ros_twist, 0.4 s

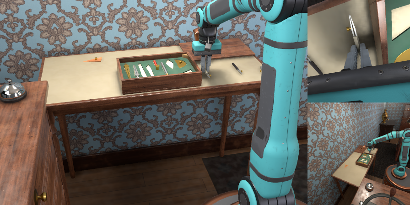R 614 -180 33, 0 0 -100, 38 93 0, 9. Camera -411 651 688, 74 -42 -53, -50 -87 -2

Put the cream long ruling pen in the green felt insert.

twist: {linear: {x: 0.013, y: 0.031, z: 0.103}, angular: {x: 0.00, y: 0.00, z: 0.00}}
gripper: {position: 0.006}
